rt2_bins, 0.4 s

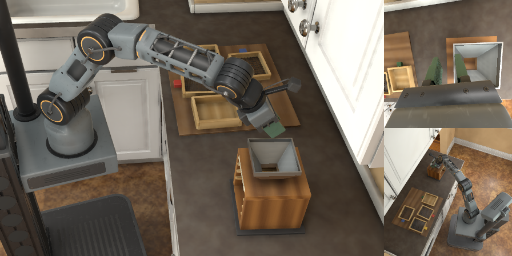R 523 -386 236, 59 -12 -80, -15 -99 4, 30. Base. Camera 43 -1103 1043, 25 67 -70, 95 -32 3

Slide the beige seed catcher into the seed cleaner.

0 138 172 114 128 131 186 102 128 128 128
